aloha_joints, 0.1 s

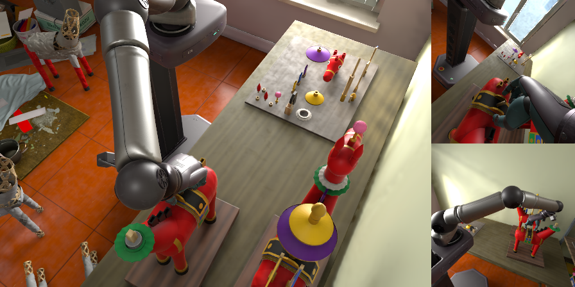R joints 60 65 29 43 -5 106 -141, 445 -388 993, 0 -1 -100, -20 98 -1, 32, tips 15 14 124, 15 79 125, 7 43 72, -10 41 64, -21 39 58. Torso joints 717. Base. Camera 734 -622 1672, -37 45 -81, 77 63 0
[1.045, 1.133, 0.514, 0.748, -0.084, 1.844, -2.460, 0.33, 0.015, 0.014, 0.124, 0.015, 0.079, 0.125, 0.007, 0.043, 0.072, -0.010, 0.041, 0.064, -0.021, 0.039, 0.058, 0.717, 0.000, 0.000, 0.000]

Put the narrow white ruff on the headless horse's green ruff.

[1.045, 1.130, 0.515, 0.748, -0.083, 1.847, -2.458, 0.34, 0.015, 0.013, 0.124, 0.015, 0.080, 0.125, 0.007, 0.043, 0.074, -0.010, 0.040, 0.066, -0.021, 0.039, 0.059, 0.717, 0.000, 0.000, 0.000]
